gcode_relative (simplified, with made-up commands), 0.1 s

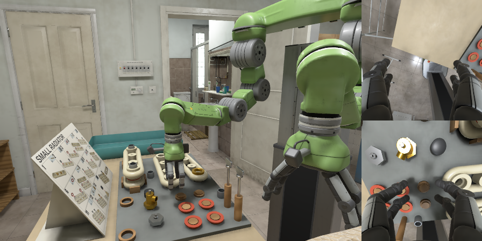R 478 -183 88, 0 -1 -100, -42 -91 1, 56, tips 18 -36 146, 18 36 147, -18 36 147, -18 -36 147. L 460 252 210, 0 0 -100, 0 -100 0, 126, tips 18 74 147, 18 -74 147, -18 -74 147, -18 74 147. Base. Camera 849 405 458, -55 -81 -21, -82 57 -2

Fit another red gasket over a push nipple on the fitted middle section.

T1 G91 G1 X-0.1 Y18.4 Z-5.2 A0.0 B-0.1 C1.0 S56.3
